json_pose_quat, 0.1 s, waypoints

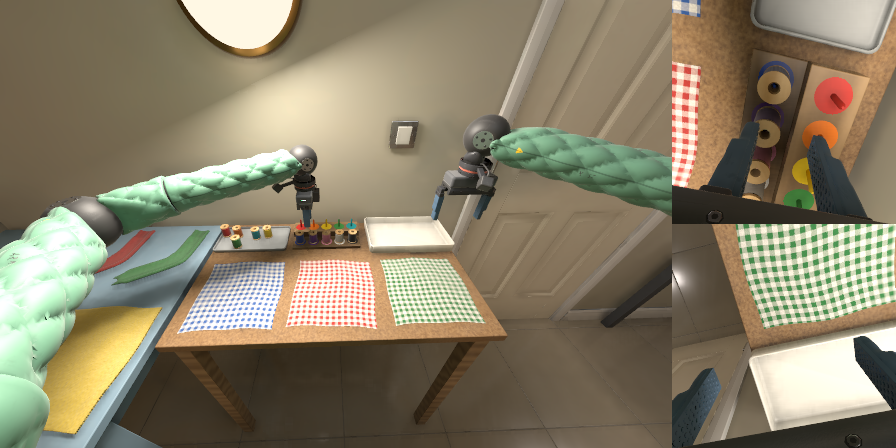R 656 -359 194, 0 0 -100, 0 100 0, 110. L 791 67 97, -1 0 -100, 100 -1 -1, 41. Base. Camera 151 -6 535, 81 -3 -58, -4 -100 0
{"right": {"position": [0.656, -0.359, 0.194], "rotation": [0.001, 0.000, -1.000, -0.001], "gripper": 0.110}, "left": {"position": [0.791, 0.067, 0.097], "rotation": [0.001, -0.712, -0.702, 0.002], "gripper": 0.041}, "base": [0.000, 0.000, 0.000]}

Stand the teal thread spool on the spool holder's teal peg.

{"right": {"position": [0.656, -0.360, 0.194], "rotation": [0.001, 0.000, -1.000, 0.000]}, "left": {"position": [0.790, 0.096, 0.098], "rotation": [-0.002, -0.712, -0.702, -0.001]}, "base": [0.000, 0.001, 0.000]}
